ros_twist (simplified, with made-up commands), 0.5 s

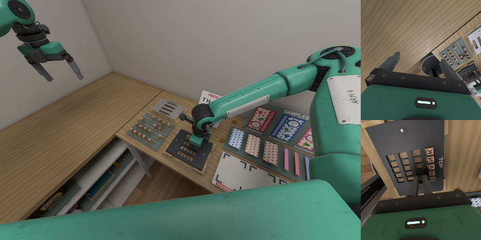R 402 -122 41, 0 -1 -100, 80 -59 0, 13. L 644 413 298, 0 0 -100, 0 -100 0, 110. Camera 132 -8 561, 65 -8 -76, -12 -99 0

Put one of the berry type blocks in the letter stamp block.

right_twist: {linear: {x: -0.001, y: -0.001, z: -0.008}, angular: {x: 0.00, y: 0.00, z: -0.01}}
right_gripper: {position: 0.008}
left_twist: {linear: {x: 0.000, y: 0.000, z: 0.000}, angular: {x: 0.00, y: 0.00, z: 0.00}}
left_gripper: {position: 0.110}
